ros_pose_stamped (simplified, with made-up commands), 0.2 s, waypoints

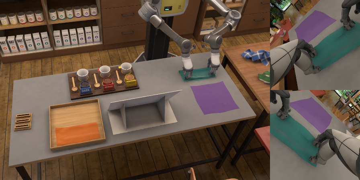R 724 -98 844, -19 -1 -98, 98 6 -19, 45, tips 14 20 134, 25 81 135, 7 81 135, -11 43 71. L 731 93 844, -19 2 -98, -98 10 20, 44, tips 14 -20 134, 25 -81 135, 7 -81 135, -11 -43 71. Base. Camera 1999 -899 2231, -64 21 -74, 27 96 3
right_pose: {position: {x: 0.7243, y: -0.0977, z: 0.8437}, orientation: {x: -0.683, y: -0.724, z: 0.068, w: 0.064}}
right_gripper: {position: 0.0446}
right_thumb: {thumb_x: 0.0135, thumb_y: 0.0201, thumb_z: 0.1344}
right_index: {index_x: 0.0254, index_y: 0.0810, index_z: 0.1355}
right_middle: {middle_x: 0.0069, middle_y: 0.0808, middle_z: 0.1353}
right_ring: {ring_x: -0.0105, ring_y: 0.0433, ring_z: 0.0712}
left_pose: {position: {x: 0.7312, y: 0.0932, z: 0.8439}, orientation: {x: 0.665, y: -0.740, z: -0.073, w: 0.066}}
left_gripper: {position: 0.0444}
left_thumb: {thumb_x: 0.0136, thumb_y: -0.0203, thumb_z: 0.1340}
left_index: {index_x: 0.0254, index_y: -0.0811, index_z: 0.1353}
left_middle: {middle_x: 0.0069, middle_y: -0.0807, middle_z: 0.1355}
left_ring: {ring_x: -0.0107, ring_y: -0.0432, ring_z: 0.0713}
base: {forward: 0.0000, left: 0.0000, turn_left: 0.000}

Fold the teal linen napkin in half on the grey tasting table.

right_pose: {position: {x: 0.7287, y: -0.0974, z: 0.8437}, orientation: {x: -0.683, y: -0.724, z: 0.068, w: 0.064}}
right_gripper: {position: 0.0444}
right_thumb: {thumb_x: 0.0141, thumb_y: 0.0203, thumb_z: 0.1342}
right_index: {index_x: 0.0254, index_y: 0.0811, index_z: 0.1355}
right_middle: {middle_x: 0.0069, middle_y: 0.0806, middle_z: 0.1349}
right_ring: {ring_x: -0.0106, ring_y: 0.0437, ring_z: 0.0708}
left_pose: {position: {x: 0.7359, y: 0.0937, z: 0.8436}, orientation: {x: 0.666, y: -0.740, z: -0.072, w: 0.065}}
left_gripper: {position: 0.0447}
left_thumb: {thumb_x: 0.0135, thumb_y: -0.0205, thumb_z: 0.1342}
left_index: {index_x: 0.0252, index_y: -0.0814, index_z: 0.1351}
left_middle: {middle_x: 0.0069, middle_y: -0.0806, middle_z: 0.1356}
left_ring: {ring_x: -0.0108, ring_y: -0.0433, ring_z: 0.0707}
base: {forward: 0.0000, left: 0.0001, turn_left: 0.000}
